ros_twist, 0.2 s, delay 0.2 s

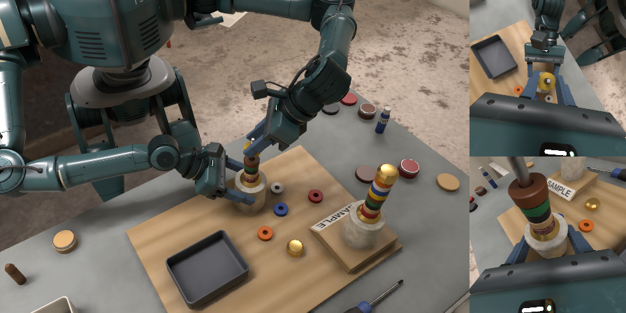R 448 168 70, 34 78 -53, 92 -40 1, 71. L 450 171 208, -31 -47 -82, -84 55 0, 33. Base. Camera 932 -81 784, -60 27 -75, 40 92 0

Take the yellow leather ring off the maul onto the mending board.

right_twist: {linear: {x: 0.000, y: 0.000, z: 0.000}, angular: {x: 0.00, y: 0.00, z: 0.00}}
right_gripper: {position: 0.062}
left_twist: {linear: {x: -0.047, y: 0.069, z: 0.081}, angular: {x: 0.00, y: -0.02, z: 0.09}}
left_gripper: {position: 0.001}
cmd_vel: {linear: {x: 0.000, y: 0.000}, angular: {z: 0.00}}
